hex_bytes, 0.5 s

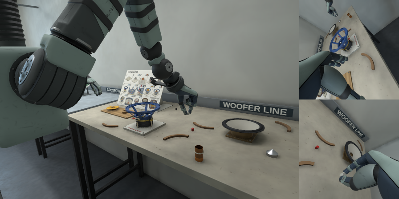R 131 207 625, 5 100 3, 91 -6 41, 1, tips 12 30 104, 13 49 106, 6 38 53, -9 36 47. L -352 176 955, 1 100 1, -92 0 39, 81, tips 13 18 100, 17 -93 103, 3 -97 101, -11 -97 98. Base. Camera 351, -2 23 97, 100 7 0

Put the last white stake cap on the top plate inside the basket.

8327E77EE7FA7F07FFFFF8008008008008008008008008008008008007F183880F8078038000008008008008008008008008008008008008007F8D44801
